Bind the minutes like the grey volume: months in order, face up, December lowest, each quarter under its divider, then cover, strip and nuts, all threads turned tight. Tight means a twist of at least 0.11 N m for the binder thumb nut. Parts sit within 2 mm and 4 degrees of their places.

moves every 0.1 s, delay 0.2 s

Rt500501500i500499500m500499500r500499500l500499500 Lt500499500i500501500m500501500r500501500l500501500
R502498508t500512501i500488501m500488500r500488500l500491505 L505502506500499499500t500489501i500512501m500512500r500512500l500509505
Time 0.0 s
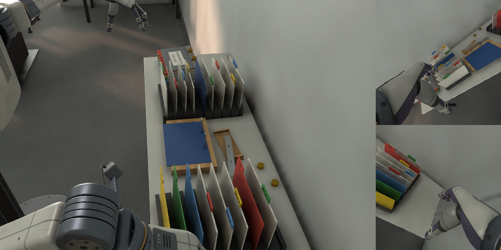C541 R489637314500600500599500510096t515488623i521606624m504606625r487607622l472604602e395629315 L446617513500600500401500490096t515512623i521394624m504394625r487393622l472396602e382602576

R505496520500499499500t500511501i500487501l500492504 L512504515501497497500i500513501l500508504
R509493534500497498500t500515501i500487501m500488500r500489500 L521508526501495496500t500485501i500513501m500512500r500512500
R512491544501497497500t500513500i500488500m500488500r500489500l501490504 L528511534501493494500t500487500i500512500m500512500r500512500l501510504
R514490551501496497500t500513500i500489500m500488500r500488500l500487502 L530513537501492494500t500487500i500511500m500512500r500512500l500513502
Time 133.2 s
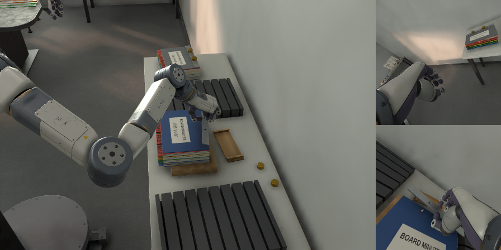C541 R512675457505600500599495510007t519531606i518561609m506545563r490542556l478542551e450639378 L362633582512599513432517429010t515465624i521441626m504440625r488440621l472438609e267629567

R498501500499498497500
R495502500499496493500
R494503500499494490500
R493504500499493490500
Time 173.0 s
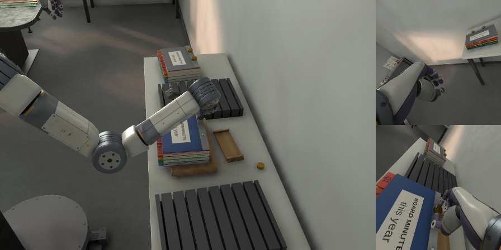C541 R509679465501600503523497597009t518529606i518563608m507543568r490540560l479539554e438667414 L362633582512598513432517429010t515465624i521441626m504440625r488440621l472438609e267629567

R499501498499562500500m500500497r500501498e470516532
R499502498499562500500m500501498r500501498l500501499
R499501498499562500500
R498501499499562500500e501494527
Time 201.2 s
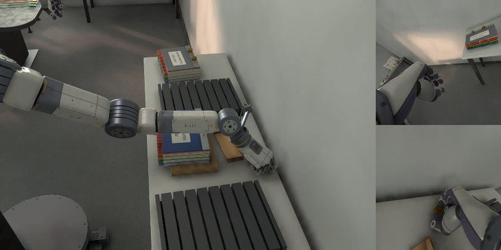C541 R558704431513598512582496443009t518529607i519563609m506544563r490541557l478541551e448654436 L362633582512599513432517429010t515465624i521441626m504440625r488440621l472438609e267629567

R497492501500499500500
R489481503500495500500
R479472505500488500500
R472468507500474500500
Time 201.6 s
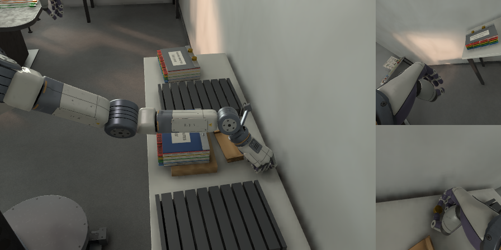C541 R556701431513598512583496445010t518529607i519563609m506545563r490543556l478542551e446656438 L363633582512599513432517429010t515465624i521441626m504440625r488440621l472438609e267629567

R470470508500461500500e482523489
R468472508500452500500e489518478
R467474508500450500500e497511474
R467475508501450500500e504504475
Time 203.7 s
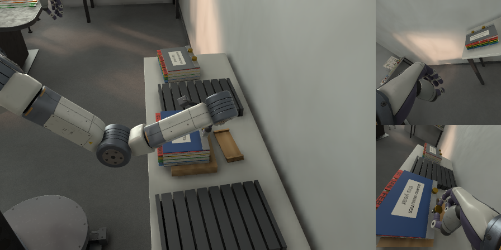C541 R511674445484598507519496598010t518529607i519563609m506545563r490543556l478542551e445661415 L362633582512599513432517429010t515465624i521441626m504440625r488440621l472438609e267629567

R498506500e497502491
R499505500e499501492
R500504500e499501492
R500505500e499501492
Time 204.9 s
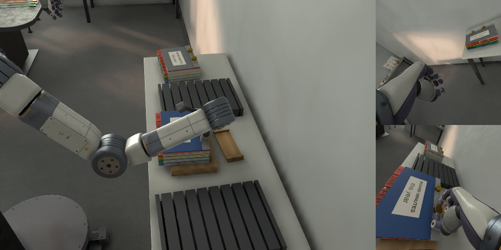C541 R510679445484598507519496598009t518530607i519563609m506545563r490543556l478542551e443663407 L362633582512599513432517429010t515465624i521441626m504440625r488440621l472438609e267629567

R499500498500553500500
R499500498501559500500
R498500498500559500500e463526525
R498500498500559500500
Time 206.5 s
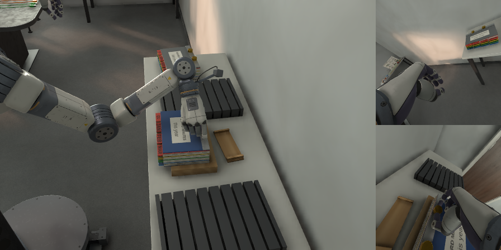C541 R509679445518598495497496400010t517529607i519563609m506545563r490543556l478542551e428666451 L362633582512598513432517429010t515465624i521441626m504440625r488440621l472438609e267629567

Rt500495500i500505499
Rt500496500
Rt500499499i500504500m500500502r500499501l500499501
Ri499502500m500499506r500499502l500498504
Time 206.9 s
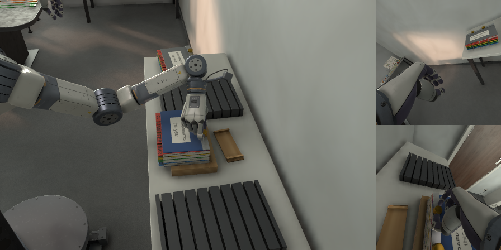C541 R509679445516598491476495403014t517526607i519566609m506545563r490543556l478542551e430659458 L362633582512599513432517429010t515465624i521441626m504440625r488440621l472438609e267629567

R501500499501494501500m500500506r500498506l500499503
R501500498501482501500i499500499m500500506r500499504l501499505
R501501498501467502500i499499499m500500505r500497504l501499504
R500501499501454503500m500499505r500498503l501499504
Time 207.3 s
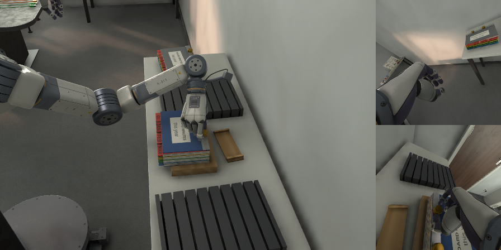C541 R509679445516598492478496403017t517525607i518569609m506544568r490542559l478540554e430660458 L362633582512599513432517429010t515465624i521441626m504440625r488440621l472438609e267629567

R501500499500446503500r500499503l500500502
R501500499499442502500l500500502
R502500498498441502500e485526459
R502500498497442501500r500501501e497522443
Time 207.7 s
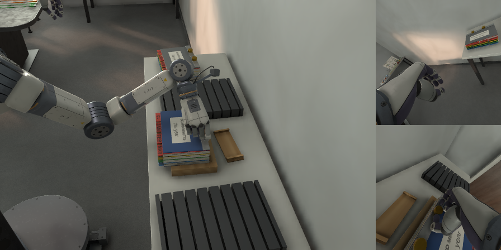C541 R510679445514599502534497406016t517525606i517569608m506543574r490539564l479539558e422670451 L362633582512599513432517429010t515465624i521441626m504440625r488440621l472438609e267629567

R502500499497441501500r500501501
R501500500497441501500r500501501e508508444
R502499500498441501500r500500501
R502500500498441500500
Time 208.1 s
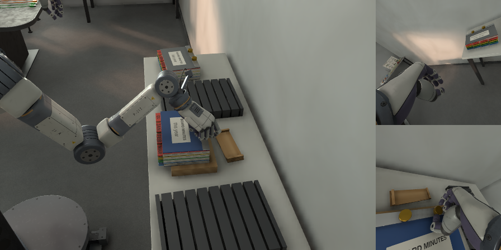C541 R510679445506600507595496470016t517525606i517569608m506543574r490540565l479539560e419680427 L362633582512599513432517429010t515465624i521441626m504440625r488440621l472438609e267629567

R502500500498441500500
R501500500498442499500
R501500500499442499500e528480471
R501501500499443499500
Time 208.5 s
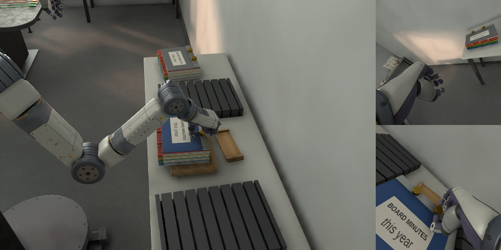C541 R510679445501600505591497540016t517525606i517569608m506543574r490540566l479539560e424678412 L362633582512598513432517429010t515465624i521441626m504440625r488440621l472438609e267629567

R501500500500447498500t500505500i500495500
R501499500500457498500
R500499500500471499500
R500500500500486500500t500498500i501495500
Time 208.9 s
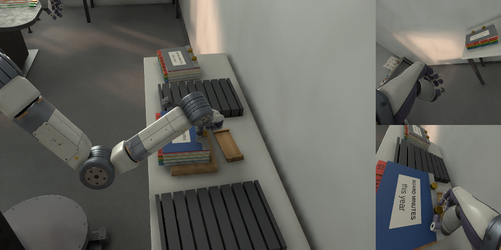C541 R510679445500600503537497593015t517526606i517568608m506543574r490540566l479539560e435669402 L362633582512599513432517429010t515465624i521441626m504440625r488440621l472438609e267629567

Ri500499500
Rt500503498i501496498m500500499r500500499l500500499
Rt500508497i501492496m500500497r500500497l501500497
R500500499500502500500t501512495i502489494
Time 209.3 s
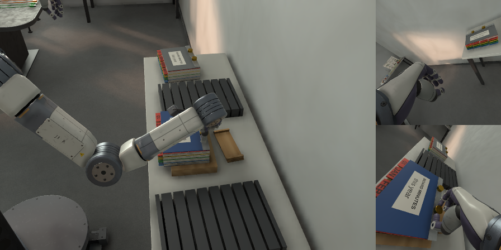C541 R510679446501600503511497599012t518527607i518563608m506543574r490540566l479539560e440664401 L362633582512599513432517429010t515465624i521441626m504440625r488440621l472438609e267629567

R500500499500513500500i502490495m500500497r500500497
R500500499500527500500t501511496i502488495m500500497r500500497l501500497e482517505
R500500498500542500500m500500497
R500500498500553500500i502488494m500500497r500500497
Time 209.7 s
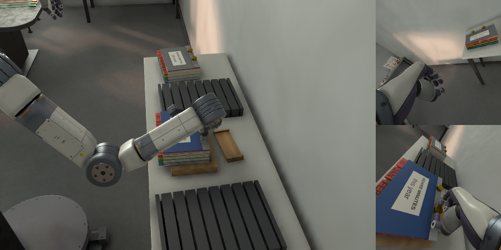C541 R511679445501600503517497598009t518529606i518563607m506543571r490540563l479539557e439666401 L363633582512599513432517429010t515465624i521441626m504440625r488440621l472438609e267629567

R500500498500559500500m500500497r500500497l500500498e468525522
R500500498500562500500
R500501498500562500500m500500497r499501498l500501498
R499500499499561500500
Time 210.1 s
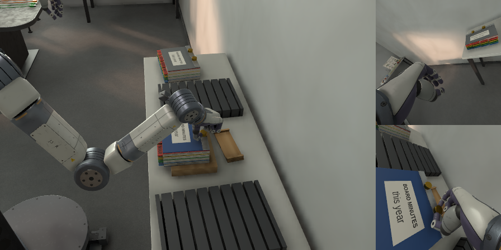C541 R510679445502600502575497566009t518530606i518563608m506543567r491540560l479539554e427675406 L362633582512599513432517429010t515465624i521441626m504440625r488440621l472438609e267629567

R499500499499560500500
R500500499499561500500m500501498r500501499l500501499
R500500499499561500500
R500500499499561500500
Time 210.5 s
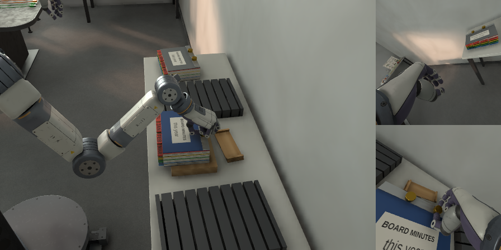C541 R510679444503600500599497487009t518530607i518563608m506543564r490540558l479540552e421679423 L362633582512599513432517429010t515465624i521441626m504440625r488440621l472438609e267629567

R500500499499561500500m500501499r500501499l500501499
R500500499499562501500
R501500498500562501500e525457546
R501500498500558500500t500508496i502491495r500501500e522448551
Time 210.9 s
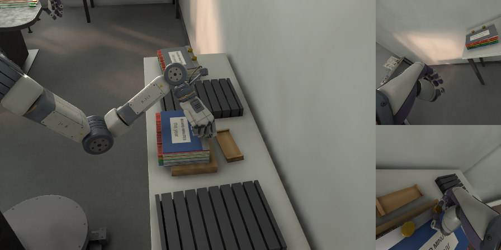C541 R509679444502600497548497412009t518529607i518563608m506545562r490541557l478541551e427669447 L362633582512599513432517429010t515465624i521441626m504440625r488440621l472438609e267629567

R500500499499542501500t500503499i500497499r499500500e516454541
R500500499499525501500t501499500i500501500r500499500e511468524
R500500499500511501500t501497501i500504500r500499500
Rt500495500i499505500
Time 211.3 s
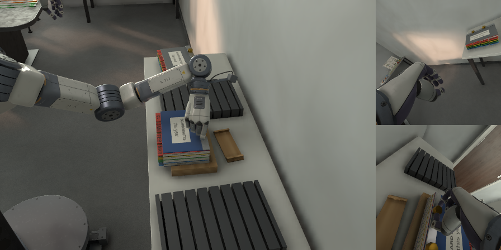C541 R509679445500600497485497401010t518529607i518562608m506545562r490542556l478542551e433654461 L362633582512599513432517429010t515465624i521441626m504440625r488440621l472438609e267629567

hold
Rt500498499
Rt500500499i500502500m500499502r500500502l500499501
Rt500501499m500498506r500500504l501498503
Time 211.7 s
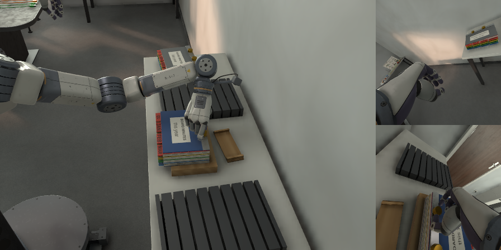C541 R509679444499600496475496403017t518524607i517567608m506545562r490541556l478542551e435651463 L362633582512598513432517429010t515465624i521441626m504440625r488440621l472438609e267629567

R500500500500498500500m500499508r500501505l501498506
R500500499500487500500t499501500m500499507r500499506l501498504
R501501500500474500500m500500506l500500502
R501501500500460500500r500499503l500500502
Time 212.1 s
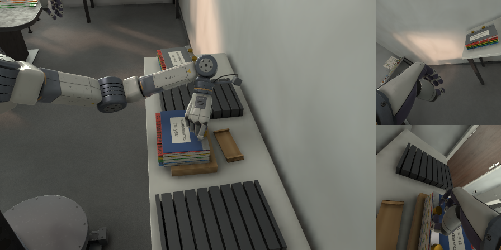C541 R509679445499600497476496403017t518524606i517569608m506543567r490541560l479540554e435651463 L362633582512599513432517429010t515465624i521441626m504440625r488440621l472438609e267629567

R502500499500449500500r500500502l500500502e470539482
R501500499500443500500r500500502e472542471
R501500499500442500500m500500501l500500502
R502500499500442500500e483533458
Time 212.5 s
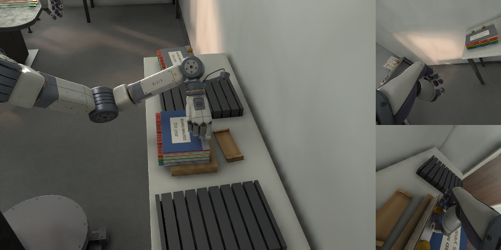C541 R510679444501600497526497403016t517525607i517569608m506543573r490540564l479539557e425662460 L362633582512599513432517429010t515465624i521441626m504440625r488440621l472438609e267629567

R502500499500441500500e492528449
R501500500500441500500
R501500500501441500500
R502500500501442500500
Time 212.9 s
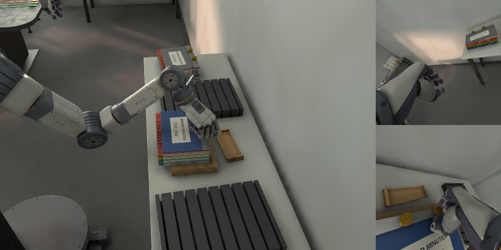C541 R510679444503600498592497461016t517525607i517569608m506543574r490540566l478539559e418677439 L362633582512599512432517429010t515465624i521441626m504440625r488440621l472438609e267629567

R502500499501442500500
R502501499501442501500
R501500500501442501500
R501500500501442501500
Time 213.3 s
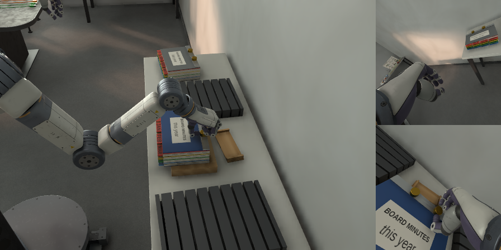C541 R511679445503600500595497530016t517525607i517569608m506543574r490540566l478539559e421679427 L362633582512598513432517429010t515465624i521441626m504440625r488440621l472438609e267629567

R501500500502443501500t500505500i500494500
R501500500502452501500
R501499500501463501500i501494500
R501499500501479501500t500498500i501494500
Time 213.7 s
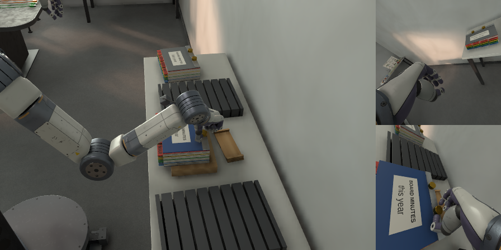C541 R511679445502600502536497593013t517527607i517566608m506543574r490540566l478539559e436670410 L362633582512598513432517429010t515465624i521441626m504440625r488440621l472438609e267629567

Rt500500499i501497499
Rt500505497i501494496m500500498r500500498l501500498
Rt500508496i501493495m500500497r500500497
Rt500504498i500496497m500500497l501500497
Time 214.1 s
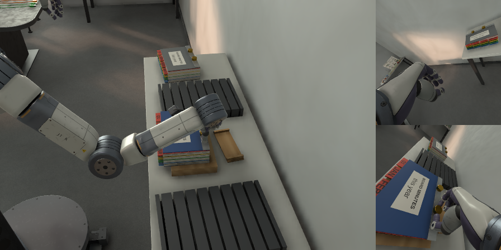C541 R511679446501600504511496599011t517527607i518562609m506543574r490540566l478539559e440666409 L362633582512599513432517429010t515465624i521441626m504440625r488440621l472438609e267629567

R499500499500507500500t501505499i501494498m500500497r500500497
R500499499500519500500t501504499m500500497r500500497l500500498
R500500499499534500500m500500497l500500498
R500500498499549500500m500500497r500500497l500501498
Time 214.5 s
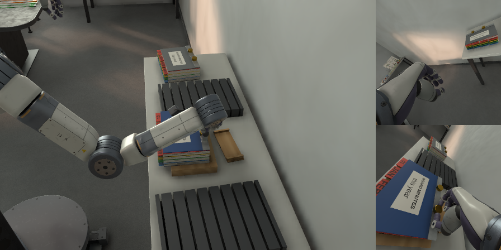C541 R511679445500600504514496599009t517529606i518563608m506543571r490540563l479539556e439667409 L363633582512599513432517429010t515465624i521441626m504440625r488440621l472438609e267629567

R499500498500557500500t500505497i501492496m500500497l500501498
R499500498500561500500t500506497i501491496m500500497r500501497l500501498e466522529
R499500498500561500500t501508496i502490495m500500497l500501498
R499500498499561500500t500509496i502489495l500501498
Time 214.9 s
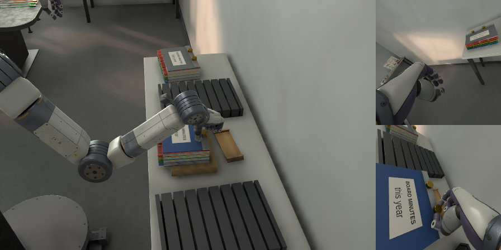C541 R511679444502600502568497574008t518530607i518562608m506543567r491540559l479540554e428675413 L362633582512599513432517429010t515465624i521441626m504440625r488440621l472438609e267629567

R499500498499562500500i502488494m500501498r499501499
R499500499499562500500t500510495r499501499l500501499e492495543
R499500499499561500500m500501499e503490534
R499500499498561500500m500501499r500501499
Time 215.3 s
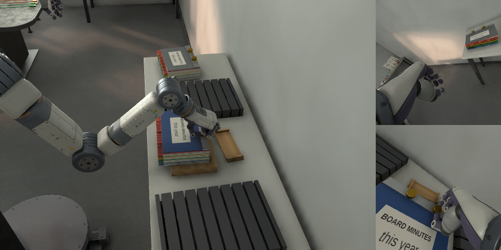C541 R510679444503600501600497498008t518530607i518562608m506544564r490541557l478541552e419679429 L362633582512599513432517429010t515465624i521441626m504440625r488440621l472438609e267629567

R499500499498561500500
R500500500499561500500
R500500500499561501500
R500500499500562501500e530453538
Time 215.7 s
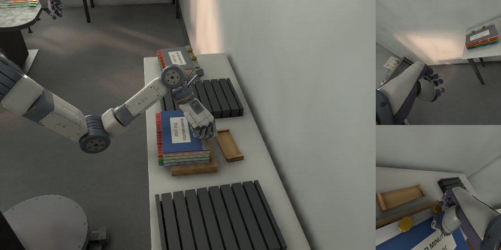C541 R509679444502600498565497424009t518530607i518562608m506545563r490542556l478542551e422673444 L362633582512599513432517429010t515465624i521441626m504440625r488440621l472438609e267629567

R500500499499552501500t501505497i501494497e525452537
R500500499499534501500t501500500i500500501e516463526
R500500498500517501500t500498500i500502500
Rt500496500i500504500
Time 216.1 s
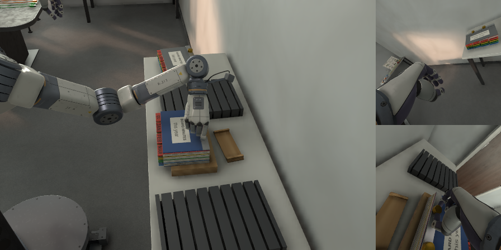C541 R508679445500600497490497401009t517529607i518562608m506545562r490542556l478542551e432657459 L362633582512599513432517429010t515465624i521441626m504440625r488440621l472438609e267629567

Rt499495499i499507499m500499503r500499502l500499501
R501500499t500496499i499505499m500499506r500497503l501498505
R501500500500500500500m500500507r500499506l500499503
Rm500500506r500499504l501498505
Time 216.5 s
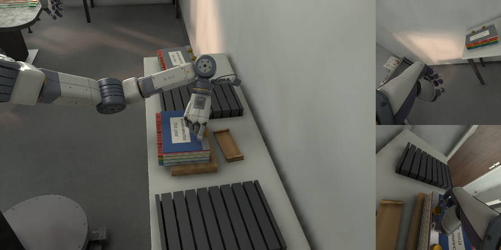C541 R508679444499600497476497403016t517525607i518566608m506545563r490542557l478542551e434652462 L362633582512598513432517429010t515465624i521441626m504440625r488440621l472438609e267629567

Rt500502500m500500505r500499503l500499504
R500500500500498500500m500499504r500500502
R500500500500488500500m500499503r500500502
R501500500500475500500r500500502l501500502e482517501
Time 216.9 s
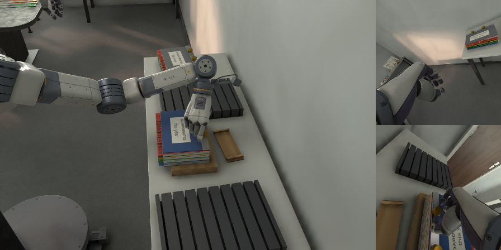C541 R509679444499600497475497403019t517523606i517569607m506544571r490540562l479539557e435652462 L362633582512599513432517429010t515465624i521441626m504440625r488440621l472438609e267629567

R501500499500460500500t500501500m500500501r500500502e474529493
R502500499500449500500e471538482
R502500500500443500500r500501501e472541472
R502500500500442500500
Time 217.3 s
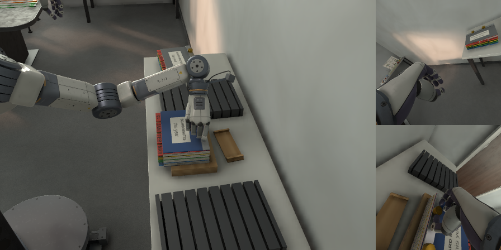C541 R509679444500600497507497400016t517525607i517569607m506543574r490539565l479539559e428658462 L362633582512599513432517429010t515465624i521441626m504440625r488440621l472438609e267629567

R502500499500442500500e484532459
R502500499500443499500r500500501e496529438
R502500499500442500500e503523433
R501500499500441500500
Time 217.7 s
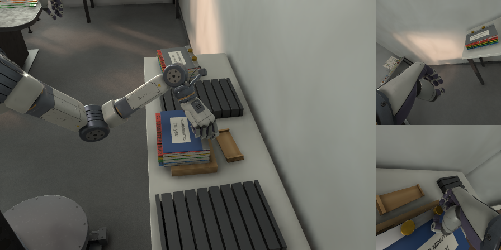C541 R510679444502600498576497435016t517525607i517569607m506543574r490540566l479539560e419673449 L362633582512599513432517429010t515465624i521441626m504440625r488440621l472438609e267629567

R502500500501441500500
R502500501501443500500
R501500500501443501500
R501500499501442501500
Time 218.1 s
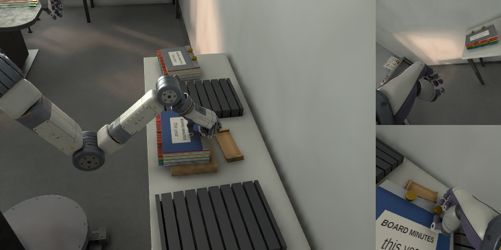C541 R511679445504600500598496521016t517525607i517569607m506543574r490540566l479539560e422679422 L362633582512599513432517429010t515465624i521441626m504440625r488440621l472438609e267629567

R502500499501442501500
R502500500501443501500t501505500i501495500e535475479
R501499500501452501500
R500499500501464501500
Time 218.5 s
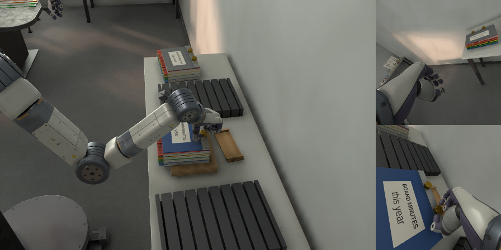C541 R511679445503600502553497585016t517525607i517569607m506543574r490540566l479539560e433672409 L362633582512598513432517429010t515465624i521441626m504440625r488440621l472438609e267629567

R500499500501480501500t499498499i500495500
Rt499500499i500498499
R500500500t500505497i501494497m500500498r500500498l500500498
R500500499500500500500t501510496i502491495m500500497r500500497l500500497
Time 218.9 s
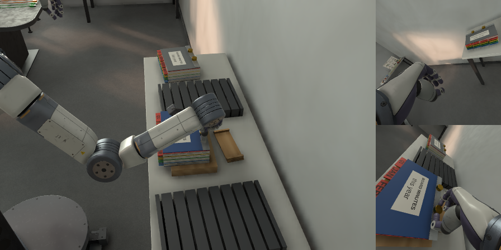C541 R511679445501600503513497599011t518528607i518564608m506543574r490540566l479539560e439666406 L362633582512599513432517429010t515465624i521441626m504440625r488440621l472438609e267630567

Rt501510496i502490495m500500497
Rt501511496i502488495m500500497r500500497l501500497
R500500499500507500500m500500497r500500497
R500500499500519500500t501506498i502491497m500500497l501501498
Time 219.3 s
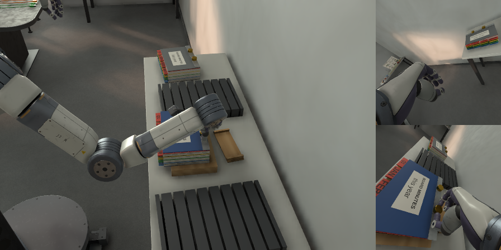C541 R511679445500600503512497599009t517530605i518563607m506543571r490540564l479539557e440666406 L363633582512599513432517429010t515465624i521441626m504440625r488440621l472438609e267630567

R500500498500535500500t500503499i501494498m500500497r500500497l500500498
R499501498500548500500t501504498m500500497l500500498e468525514
R499501498500557500500t501505498i501492497m500500497r500500497l500500498
R499500498500560500500t501506497i501491496m500500497l500501498
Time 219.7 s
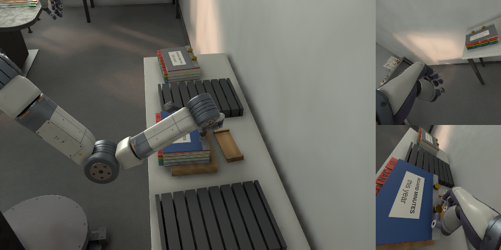C541 R511679445501600503536497593008t517530606i518563608m506544568r491540561l479540555e435670407 L362633582512599513432517429010t515465624i521441626m504440625r488440621l472438609e267630567

R499500498499561500500t501507497i502490495r499501498e472516536
R498501499499560500500t501509496i502489495m500501498l500501499
R498501499499561500500t500510495i502488494l500501499
R498500500499561500500m500501499r500501499e495496537
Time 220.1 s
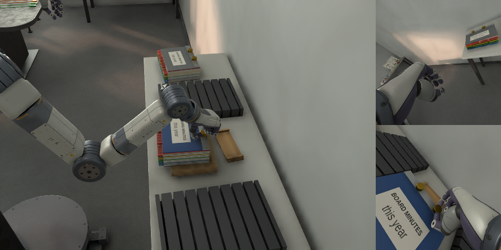C541 R511679444503600502592497539008t518530606i518563608m506544564r490540558l479540552e423678418 L362633582512599513432517429010t515465624i521441626m504440625r488440621l472438609e267629567

R499500500499561500500l500501499e505490533
R499500500499561500500r500502499
R499500500499561500500
R500500500499561501500
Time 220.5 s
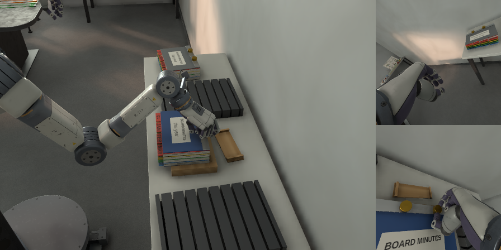C541 R509679444503600499590497457009t518530606i518563608m506545563r490541557l478541551e420678434 L362633582512599513432517429010t515465624i521441626m504440625r488440621l472438609e267629567

R500500500499561501500
R501500499500562500500e528452543
R501500499500551500500t501505498i501494498e522451541
R500500500500533501500t501500500i500501500e515461530
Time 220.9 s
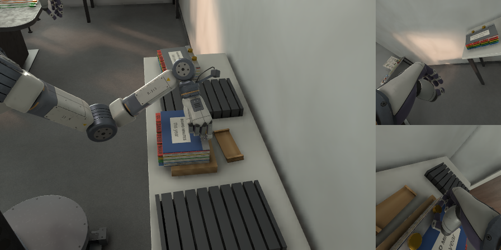C541 R509679445501600497528497404009t517530606i518562608m506545563r490542556l478542551e428666451 L362633582512599513432517429010t515465624i521441626m504440625r488440621l472438609e267629567

R500500499500517501500t501498500i500502500
Rt500496500i500505500
R501501498t500496500
Rt500497499i499503500
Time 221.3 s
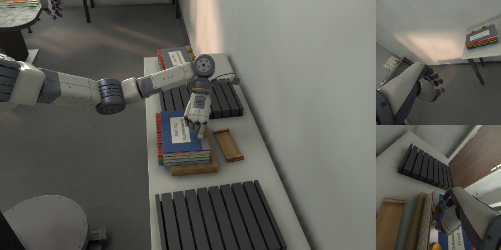C541 R508679445500600496477496403011t517529607i518563608m506545563r490542556l478542551e434652462 L363633582512599513432517429010t515465624i521441626m504440625r488440621l472438609e267629567

hold
hold
hold
R500500500500488501500
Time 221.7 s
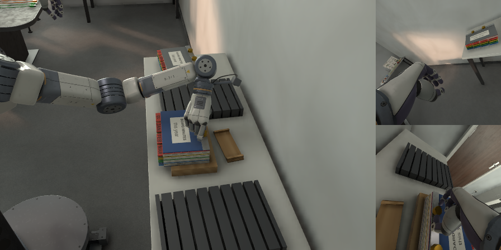C541 R509679444500600496475496403017t517524606i517567608m506545563r490542556l478542551e435652462 L363633582512599513432517429010t515465624i521441626m504440625r488440621l472438609e267629567

R501500500500474501500
R501501499500458500500
R502500499500449500500t500501500i500501499m500499505r500500503l501498502e469539484
R502500499500443500500m500498507r500499504l500499503e471541473
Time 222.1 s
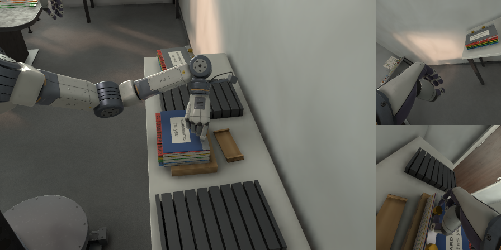C541 R509680444499600497499497400017t517524606i517567608m506545563r490542556l478542551e432655462 L363633582512599513432517429010t515465624i521441626m504440625r488440621l472438609e267629567

R502500499500442500500i500501500m500498508r500498507l501498506
R502500499500442500500m500500506r500499504l500499504e483532459
R502500500500441500500r500501503e492528449
R502500500501441500500r500500502l500500502
